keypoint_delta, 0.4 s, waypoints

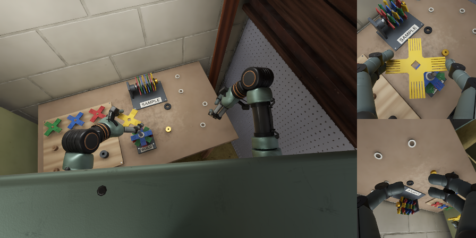R 149 625 333, -39 92 5, -38 -11 -92, 35, tips 0 -27 130, 12 25 130, -12 25 130. L -207 611 276, 28 73 62, 87 8 -49, 91, tips 0 57 146, 12 -45 147, -12 -57 146. Base. Head -4 66. Camera 809, 0 91 41, 100 1 0

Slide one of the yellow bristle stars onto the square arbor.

R494499500499499495502500504t500500499i500500500m500500500 L494501500488498506514502492t500492500i500500500m500513501 B501492490 E501500
